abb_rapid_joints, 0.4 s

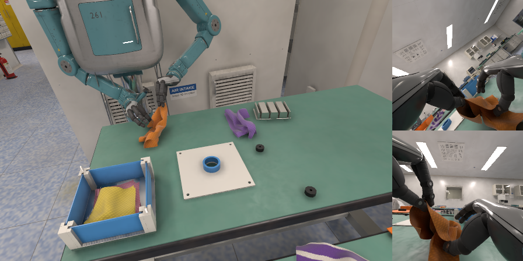R joints 2 1 -63 64 -110 -51 163, 349 78 48, 63 58 -51, 76 -32 57, 59, tips 15 10 124, 21 84 125, 4 84 125. L joints -18 41 -43 111 -103 -30 123, 319 140 107, 65 -28 -70, -65 28 -71, 0, tips 14 -40 125, 19 -51 125, 4 -50 125. Torso joints 436. Base. Camera 1102 175 503, -81 10 -57, 18 98 -8
T_ROB_R: MoveAbsJ [1.7,1.1,-63.0,63.5,-109.9,-51.2,163.5], vmax, fine, tool0;
T_ROB_R: g_MoveTo 59.2;
T_ROB_R: Set_thumb [15.3,9.8,124.0];
T_ROB_R: Set_index [21.3,83.9,125.4];
T_ROB_R: Set_middle [3.9,84.2,125.4];
T_ROB_L: MoveAbsJ [-18.3,41.2,-43.1,110.7,-102.5,-30.5,122.9], vmax, fine, tool0;
T_ROB_L: g_MoveTo 0.0;
T_ROB_L: Set_thumb [13.6,-39.6,125.1];
T_ROB_L: Set_index [19.2,-51.4,125.5];
T_ROB_L: Set_middle [4.0,-49.8,125.5];
Set_torso [435.8];
Set_base [0.0,0.0,0.0];

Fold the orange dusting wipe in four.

T_ROB_R: MoveAbsJ [-0.2,1.0,-60.1,66.8,-110.8,-48.5,159.8], vmax, fine, tool0;
T_ROB_R: g_MoveTo 59.6;
T_ROB_R: Set_thumb [15.4,9.5,124.0];
T_ROB_R: Set_index [21.2,84.1,125.4];
T_ROB_R: Set_middle [4.0,84.4,125.4];
T_ROB_L: MoveAbsJ [-18.6,41.1,-42.7,111.1,-101.7,-29.9,121.5], vmax, fine, tool0;
T_ROB_L: Set_thumb [16.8,-62.1,116.3];
T_ROB_L: Set_index [19.4,-37.3,119.5];
T_ROB_L: Set_middle [4.7,-43.2,122.0];
